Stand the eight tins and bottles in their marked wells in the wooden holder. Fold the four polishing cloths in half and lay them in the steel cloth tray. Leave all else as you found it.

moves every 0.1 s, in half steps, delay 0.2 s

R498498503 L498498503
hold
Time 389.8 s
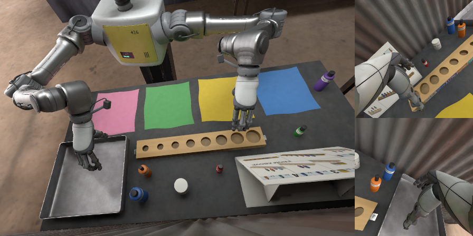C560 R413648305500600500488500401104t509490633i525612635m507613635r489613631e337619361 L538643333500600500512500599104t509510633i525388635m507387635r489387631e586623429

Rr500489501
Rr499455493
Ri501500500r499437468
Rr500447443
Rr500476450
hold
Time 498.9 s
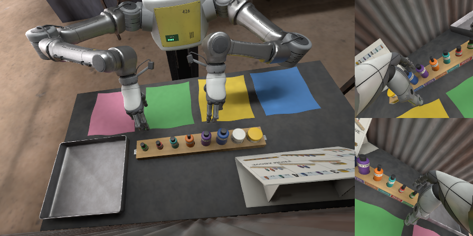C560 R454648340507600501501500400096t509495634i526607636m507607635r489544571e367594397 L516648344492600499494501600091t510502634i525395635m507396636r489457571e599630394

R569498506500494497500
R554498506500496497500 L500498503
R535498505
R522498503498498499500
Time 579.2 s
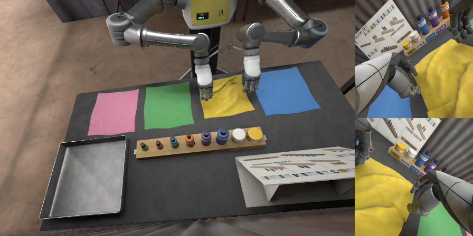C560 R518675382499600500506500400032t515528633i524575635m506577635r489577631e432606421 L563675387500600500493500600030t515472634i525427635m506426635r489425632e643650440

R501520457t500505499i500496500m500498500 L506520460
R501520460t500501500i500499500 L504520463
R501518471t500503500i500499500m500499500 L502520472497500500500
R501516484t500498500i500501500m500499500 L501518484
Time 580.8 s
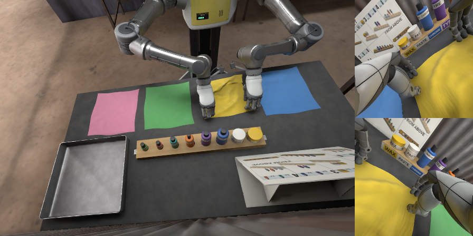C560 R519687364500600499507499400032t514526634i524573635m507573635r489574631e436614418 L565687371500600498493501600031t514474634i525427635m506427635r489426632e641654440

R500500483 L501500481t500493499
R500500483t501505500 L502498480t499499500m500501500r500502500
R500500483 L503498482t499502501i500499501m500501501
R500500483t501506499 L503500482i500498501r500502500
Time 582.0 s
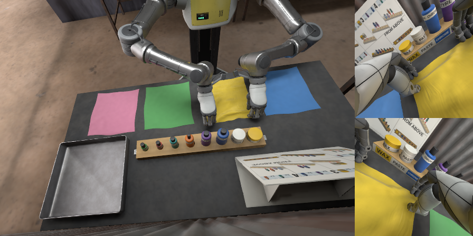C560 R519687354500600499507499400027t515530634i524573635m507574635r489574631e440615417 L567687360500600499493501600022t515469634i525431635m506430635r489435632e637652437

R497472518t499493501i500503500m500503500r500503500 L499474516t499506500i500494500m500494500r500489500e505482496
R497474525t499496500i500502500m500502500r500502500 L498476523t500502500i500498500m500498500r500494500e506486499
R499478533t499495500i500505500m500505500r500504500 L495476531t499504500i500496500m500496500r500494500e506494502
R500480542t500499500i500501500m500501500r500501500 L496478537t500502500i500498500r500498500e508496503
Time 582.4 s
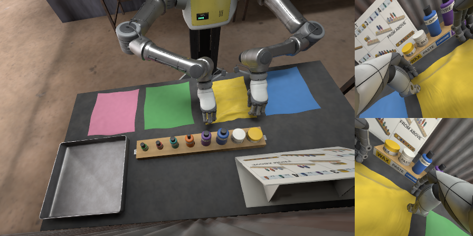C560 R519682356501600498507498400033t515527634i524576635m507576635r489576631e438612418 L567682361500600498493502600026t515471634i525428635m506428635r489429632e639649437

R499478543t499496500i500504500m500504500r500504500 L495478538t499505500i500495500m500495500r500495500
R499476543t500498500i500501500m500501500r500502500 L495478538t500502500i500498500m500498500r500499500
R499478543t499495500i500505500m500505500r500505500 L495478538t499504500i500496500m500496500r500496500
R497482539t499494500i500506500m500506500r500506500 L496480537t499506500i500494500m500494500r500494500
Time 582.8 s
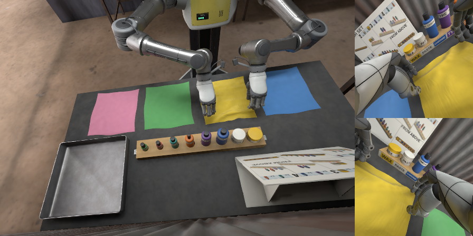C560 R519678364501600498507498400040t514523634i525579635m507579635r489580631e435609419 L566678368500600498493502600035t514475634i525424635m506424635r489423632e641648437

R498484530 L498486528t499508500i500492500m500492500r500492500
R500488522 L499490519
R499494512
hold
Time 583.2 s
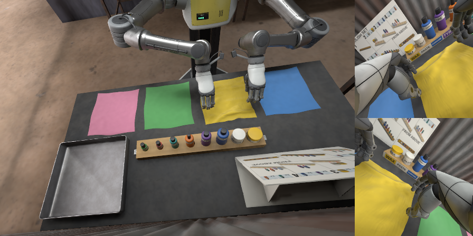C560 R518674372501600498507498400053t513517634i525585635m507585635r489586631e433606421 L565674376500600498493502600048t513481634i525417635m506417635r488416632e642647438

hold
hold
R500502507t500501500i500498500m500498500r500498500 L497502508t500499500i500501500m500501500r500501500
R500508514t501503500 L496506512t500497500r500502500
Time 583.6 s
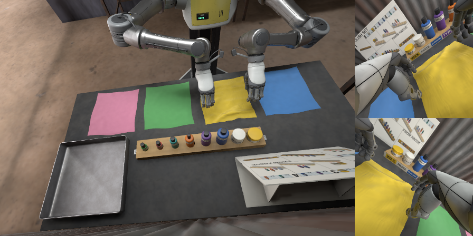C560 R518673373500600499507499400054t513516634i525586635m507586635r489587631e433605421 L565674376500600498493502600054t513484634i525414635m506414635r488414632e642647438

R497516522i500499500m499500500r500497500 L495516521m500500501r500503500
R495524528t501509499i500497500m500499500 L495522528t501493499i500502500m500501500
R495528528t500501500i500499500 L494528530t500499500i500501500m500501500
R496530527t500506500i500496500m500497500 L494528525t500499500i500501500
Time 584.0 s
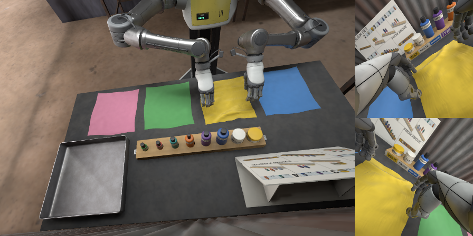C560 R518675376500600499507499400051t513518634i525584635m506585635r489585631e432606421 L564675379500600498493502600051t513482634i525415635m506415635r488416632e642649439

R497530518t499497500i501500500m500498500 L496530517t500503500i500501500m500502500
R499528509m500499500 L497528508
R499524504i500501500 L499524504t500501500e499508504
R500520503 L500520503
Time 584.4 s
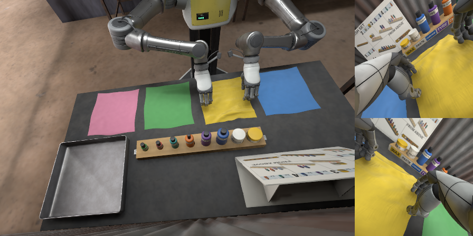C560 R517682381501600498507498400043t514523634i525582635m506583635r489584631e431610421 L563682384500600498493502600048t514480634i525416635m506416635r488417632e643653441

R500512503 L500512503
R500508503 L499510502
R499504502 L499504502
R500502500 L499502502
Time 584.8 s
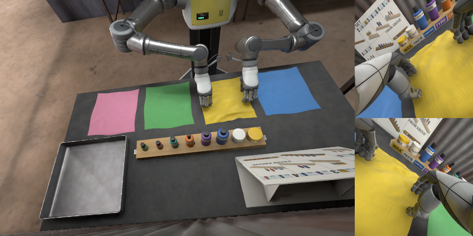C560 R517687381500600499507499400047t513519634i525583635m506582635r489584631e432612420 L563686384500600498493502600048t513481634i525417635m506417635r488417632e643655442

hold
R500500503
hold
Rt500500501
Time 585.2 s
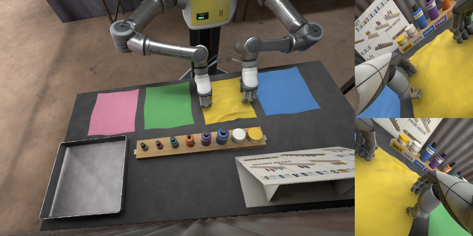C560 R517687381500600499507499400048t513519634i525583635m506582635r489584631e432613420 L563687384500600498493502600048t513481634i525417635m506417635r488417632e643656442

Rt500501501i500498500m500498500r500498500 Lt500499500i500501500m500501500r500502500
R499500504t500503500m500499500r500495500 L500498503t500498500r500504500
Rt501510498i500494499m500497499r500493500 L501500506t501491499i500504500m500502500r500505500
R500502507t501517497i499491499m500495499r500494500 L500500507t501485497i500508499m500504499
R500500507t501517497i499491499m500495499 L500498507t501486498r500503500
R501500506t501513498i499493499m500495500r500497500 Lt501487497i499508499m500506499r500503500
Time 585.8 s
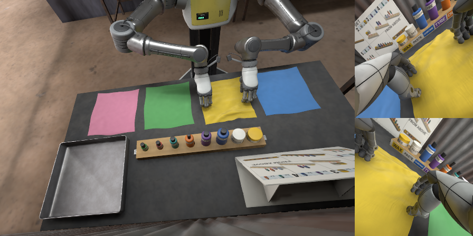C560 R517687381500600499507499400039t514524633i525578635m506580635r489578631e432613420 L563687384500600498493502600042t514477634i525420635m506419635r489421632e643656443

R501498506t500509498i500494499m500495500r500496500 L500498507t500491498i499506499m500505499r500504500
R500498507t499506499i500495499m500494500r500495500 Lt499493499i500505500m500505500r500504500
R499498509t499505499i500495499m500494499r500495500 L500498507t498511504i501496502m500498502r500502500
Rt499504499i500496499m500495499r500496500 L498498506t498509504i501498502m500500502r500503500
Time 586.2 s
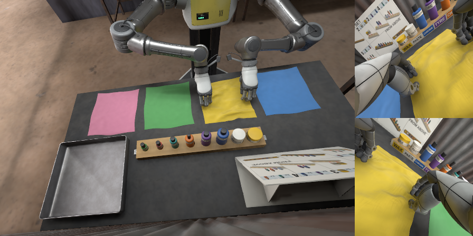C560 R517688382500600499507499400015t517540631i524569634m506574634r489573631e432613420 L563687385500600498493502600018t517461630i524429634m506425634r489425632e643656443

R498498506t499504499i500496500m500496500r500496500 L498498506t499506503i500502501m500503501r500504500
R500498507t499503499m500497500r500497500 L500500507t500499501i500505500m500505500r500504500
R500498507t499503500i500497500m500497500r500497500 L500500507t501497500i500506500m500506500r500504500
R500498507t499503500i500497500m500497500r500497500 L500500507t500497500m500505500r500504500
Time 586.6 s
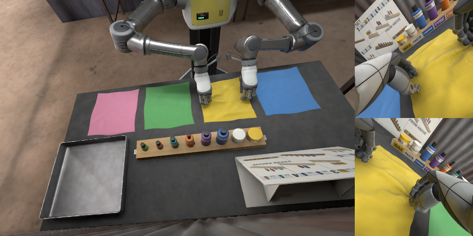C560 R517688383500600499507499400005t518545630i524564633m506568634r489568631e431613421 L563687386500600498493502600024t515468634i525429636m506427636r489429632e643656443

Rt499503500r500497500 L500500507t501497500i500504500m500506500r500504500
R498500506t499504499i500496499m500497500r500497500 L500500507t500499500i500502500m500503500r500504500
R500500507t499505499i500495499m500497500r500497500 L498500506t500494499i500505499m500503499r500506500
R500498507t499505499r500497500 L500500507t501487496i499508497m500505498
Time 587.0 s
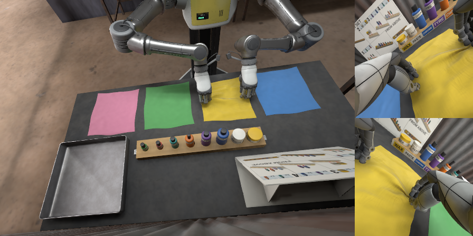C560 R517688384500600499507499400001t518547631i524562634m506565634r489564631e431613421 L563687387500600498493502600014t516464634i525434636m506433636r489434632e644657443

R500498507t499506498i499494498m500497499 L499500509t501483494i499510496m500506497r500504500
R500500507t500506498i499493498m500497499r500498500 L500498507t501487495m500505498
R500500507t500507498r500498500 Lt500493497
Rt500507498 L499496504t499495498
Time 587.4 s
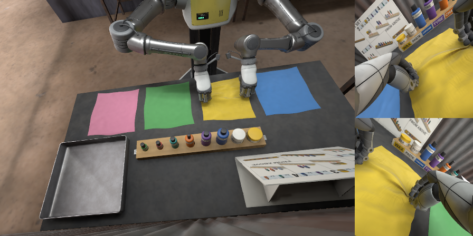C560 R517688385501600499507499400000t518547631i524562634m506562634r489561631e431613421 L563688389500600498493502600000t518453631i524442633m506438633r489440632e644657444

Rt500507498m500497500 Lt498508503i500497502m500499502r500504500
Rt500507497i499492497r500499500 L499498502t499506504i500499502m500501502
Rt500508497m500497499 Lt499504503i500500502
Rt500508497i499491498m500497499r500498500 Lt500499501i500503500m500504500r500503499
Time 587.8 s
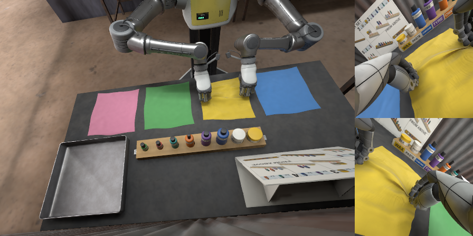C560 R517688386501600498507498400000t518547632i525562635m507561634r489559632e431613421 L563687389500600498493502600000t518455632i524440634m506439634r489442632e644657444

Rt500508497 Lt501496500i500505500m500505500r500505500
Rt500508497 Lt501496500i500505500
Rt500509497i498491497m500496499 Lt501496500i500505500m500504500
Rt500510497r500499500 Lt501495500i500506499m500505500
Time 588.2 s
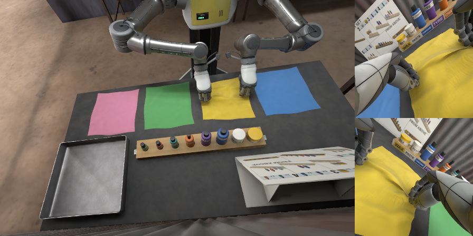C560 R517687386501600498507498400000t518547632i525561635m507560634r489557632e431613421 L563687389500600498493502600000t517456634i525443636m506443635r489447632e644657444

Rt500510496 L500496503m500505500
Rt500511496i499490497r500499500 L500492503t501496498m500500499
Rt500511496 L500490500t500498498i499501499m500497499r500497500
Rt500511496r500499500 L498490499t500497498i499502499m500499499
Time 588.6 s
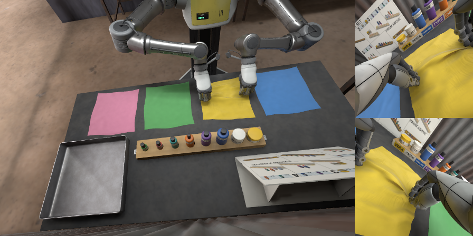C560 R517687386501600498507498400000t518547632i524561635m507560635r489556632e431613421 L563687389500600498493502600000t517455636i526445636m507447636r489449632e644657444

Rt501511495m499496498 L500492497t500501499i499496500m500497500r500493500
Rt501511495i498490496 L501496496t500501500i499498500r500495500
Rt501511495 L502498497503500500500t499504500i500495499m500494500r500493500
Rt501512496m500496499 L501498496t500502500i500499499m500498500r500498500
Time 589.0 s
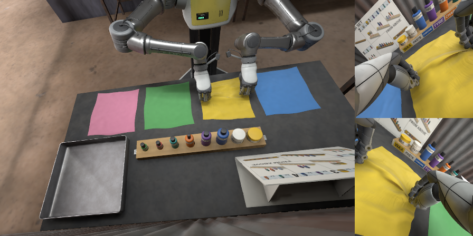C560 R517687386501600498507498400000t518547632i525560636m506559635r489555632e431613421 L563685388500600498493502600000t517456634i525443636m507444635r489444632e644656443

Rt501512496 L501496496t499505500i500496500m500496500r500495500
Rt501512496 L500496497t500502500i500498500m500498500r500498500
Rt501512495r500499500 L501498496t499505500i500495500m500495500r500495500
Rt501512495m500496498 L501498496t500502500i500498500m500498500r500499500
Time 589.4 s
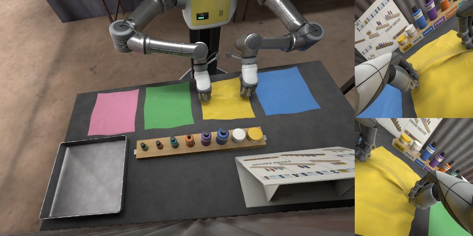C560 R517687386501600498507498400000t518547633i525560635m506559635r489555632e431613421 L563685387500600500493500600004t517460634i525440635m507439635r489439632e643656442

Rt501512495 L501498496502500501500t499504500i500495500m500496500r500496500
Rt501512495 L501498496t500502500i500498500m500498500r500498500
Rt501512495 L501496496t499505500i500495500m500495500r500495500
Rt501512495 L500496497t500502500i500498500m500498500r500498500
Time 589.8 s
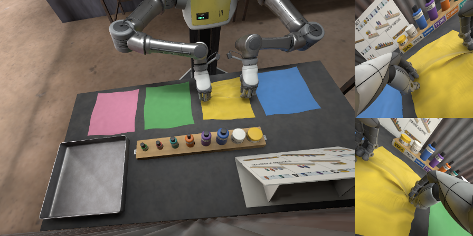C560 R517687386501600498507498400000t518547633i525561635m507559635r489554632e431613421 L563685386500600501493499600012t516464634i525435635m507435635r489435632e643655442

Rt501512495 L500498497t499504500i500496500m500496500r500496500
Rt501512495 L501500496501500498500t499506500i500494500m500494500r500493500
Rt501512495 L501500496t498509500i500491501m500491501r500490500
Rt501512495 L501502498t498511500i500489501m500489501r500489500
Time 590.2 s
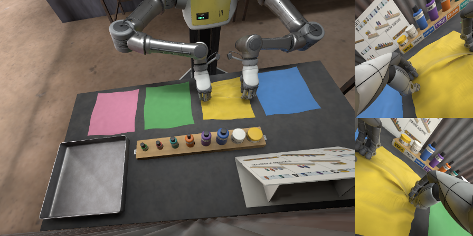C560 R517687386501600498507498400000t518547633i525561635m507559635r489554632e431613421 L563685385500600501493499600020t516467634i525431635m507431635r489431632e643655442

Rt501512495 L502506501t498510500i500490500m500490500r500490500
Rt501512495 L500508503
Rt501512495 L499508502
Rt501512495 L499506502
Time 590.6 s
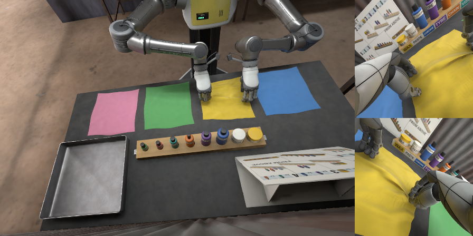C560 R517687386501600498507498400000t518547633i525561635m507559635r489554632e431613421 L564686384500600501493499600045t514480634i525419636m507418635r489417632e643655442

Rt501512495 L499504502i500499500
Rt501512495 L500504503
Rt501512495 L502504501502500501500m500499501e501496498
Rt501512495
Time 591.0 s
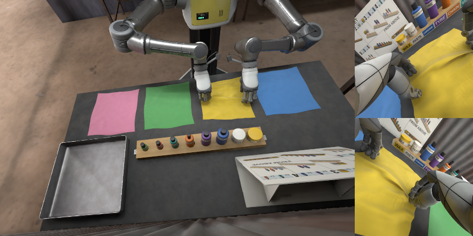C560 R517687386501600498507498400000t518547633i525561635m507559635r489554632e431613421 L563687384500600501493499600048t513482634i525417635m507417635r489416632e642656442

Rt501512495
Rt501512495 Lm500498501
Rt501512495 L500504503t500497500i500501501m500501501r500502500
Rt501512495 L499504504t500495499i500501500r500506500
Rt501512495 L500504507t501489498i500505499m500503499r500507500
Rt501512495 Lt501483497i499510498m500505499
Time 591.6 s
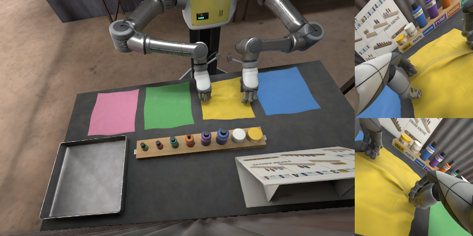C560 R517687386501600498507498400000t518547633i525561635m507559635r489554632e431613421 L563687384500600501494499600048t513481634i525417635m507417635r489416632e643655442

Rt501512495 L499504509t501485497m500507499r500503500
Rt501512495 Lt500489498i499507499m500507499r500502500
Rt501512495 L499502509t499497499i500503500m500507499r500504500
Rt501512495 L499502509t498509503i501497502m500497501r500503500
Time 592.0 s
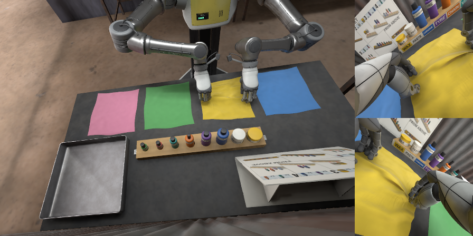C560 R517687386501600498507498400000t518547633i525561635m507559635r489554632e431613421 L563688384500600501493499600027t516465632i524426634m507418635r489423632e643655442

Rt501512495 L500502507t498508503i501500502r500503500
Rt501512495 L500502507i501501501r500503500
Rt501512495 L500504507t500499500i501500500m500501500r500501500
Rt501512495 L500504507t500492499i500504499m500505500r500501500
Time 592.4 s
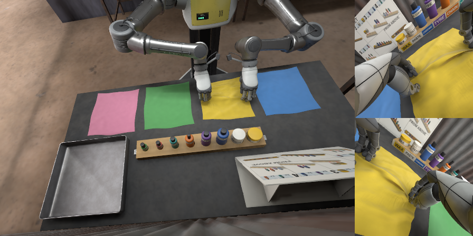C560 R517687386501600498507498400000t518547633i525561635m507559635r489554632e431613421 L563687386500600501493499600029t515469633i524427635m507420635r489427632e643656442

Rt501512495 L499504509t501486496i499508498m499507499
Rt501512495 L499504509t501486496i499510498
Rt501512495 L499504509t500490497i499509498m500506499r500502500
Rt501512495 L499502509t499495499
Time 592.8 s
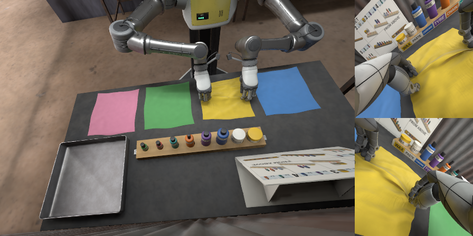C560 R517687386501600498507498400000t518547633i525561635m507559635r489554632e431613421 L563687386500600501493499600021t517463633i525428635m507422635r489428632e643656443

Rt501512495 L499502509t499497499i500505499m500504500r500503500
Rt501512495 L499502509t499497499m500503500r500503500
Rt501512495 L500502507t499497499i500504499
Rt501512495 L500502507t499497499m500502499r500502500
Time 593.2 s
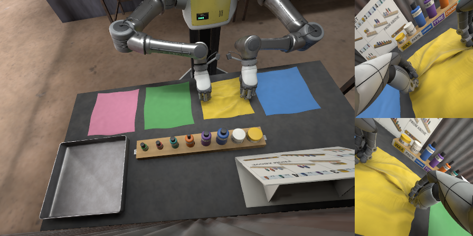C560 R517687386501600498507498400000t518547633i525561635m507559635r489554632e431613421 L563688388500600501493499600005t518453630i524436633m507428634r489431632e643656443

Rt501512495 L500502507t499496499i500504499m500502500
Rt501512495 Lt499496499r500501500
Rt501512495 Lt499496499r500501500
Rt501512495 Lt499496499i499505499m500502500r500502500
